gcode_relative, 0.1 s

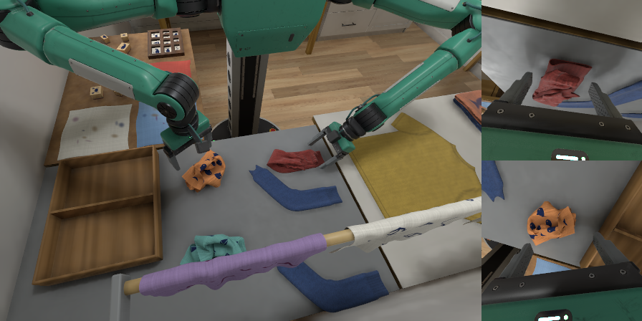R 464 -317 192, 0 0 -100, 50 -86 0, 101. L 454 120 30, 0 -58 -82, 100 0 0, 95. Base. Camera 826 -284 719, -50 15 -85, 24 97 3

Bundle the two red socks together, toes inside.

T1 G91 G1 X0.5 Y-4.3 Z-0.1
T2 G91 G1 X-0.4 Y-0.4 Z-2.7
